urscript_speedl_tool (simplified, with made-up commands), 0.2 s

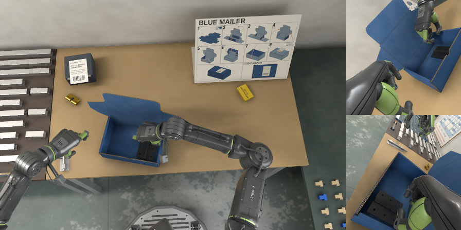R -100 1198 335, -1 100 1, -98 -1 21, 15, tips 17 26 107, 17 68 108, 6 43 74, -10 40 66, -21 39 60. L -345 1134 305, 12 97 19, -64 22 -74, 33, tips 16 -13 113, 16 -77 108, 6 -44 74, -10 -41 66, -22 -39 60. Base. Camera 1290, 0 94 35, 100 0 0

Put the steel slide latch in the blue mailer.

right: speedl(in_tool([-0.028, -0.144, -0.123, -0.14, -0.07, 0.46]), a=5)
right: rq_move(216)
right: set_thumb([0.000, 0.000, 0.000])
right: set_index([0.000, 0.000, 0.000])
right: set_middle([0.000, 0.000, 0.000])
right: set_ring([0.000, 0.000, 0.000])
right: set_little([0.000, 0.000, 0.000])
left: speedl(in_tool([-0.070, 0.073, 0.045, -0.12, 0.10, 0.64]), a=5)
left: rq_move(207)
left: set_thumb([0.004, -0.047, -0.002])
left: set_index([0.004, 0.036, 0.000])
left: set_middle([0.000, 0.000, 0.000])
left: set_ring([0.000, 0.000, 0.000])
left: set_little([0.000, 0.000, 0.000])
set_base([0.000, 0.000, 0.00])
